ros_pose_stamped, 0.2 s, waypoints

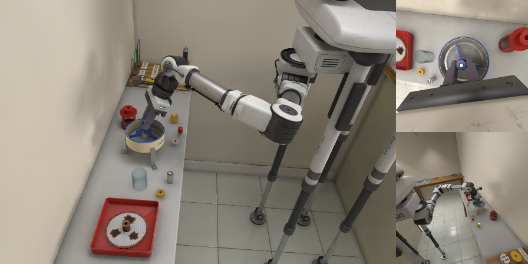R 762 130 140, 41 10 -90, 26 -97 1, 21. Camera 684 981 801, -9 -77 -63, -100 6 7
pose: {position: {x: 0.7618, y: 0.1299, z: 0.1399}, orientation: {x: -0.967, y: -0.129, z: -0.218, w: 0.023}}
gripper: {position: 0.0212}

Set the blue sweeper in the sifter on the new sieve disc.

pose: {position: {x: 0.7617, y: 0.1298, z: 0.1288}, orientation: {x: -0.967, y: -0.129, z: -0.218, w: 0.023}}
gripper: {position: 0.0114}
